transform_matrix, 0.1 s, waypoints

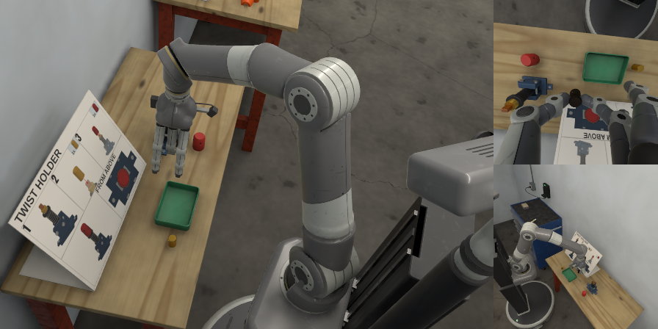R 525 -219 979, 1 0 -100, -27 96 -1, 17, tips 0 -22 175, 30 94 177, 0 18 177, -30 96 176. Base. Camera 172 522 1917, 12 -63 -77, -92 -37 15
matrix: -0.963 -0.269 0.009 0.525 -0.270 0.963 -0.004 -0.219 -0.007 -0.007 -1.000 0.979; gripper: 0.017; thumb: 0.000 -0.022 0.175; index: 0.030 0.094 0.177; middle: 0.000 0.018 0.177; ring: -0.030 0.096 0.176
base: 0.000 0.000 0.000

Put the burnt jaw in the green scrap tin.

matrix: -0.950 -0.311 -0.002 0.499 -0.311 0.950 0.002 -0.180 0.001 0.003 -1.000 0.954; gripper: 0.002; thumb: 0.000 -0.010 0.171; middle: 0.000 -0.001 0.169
base: 0.001 0.000 -0.001
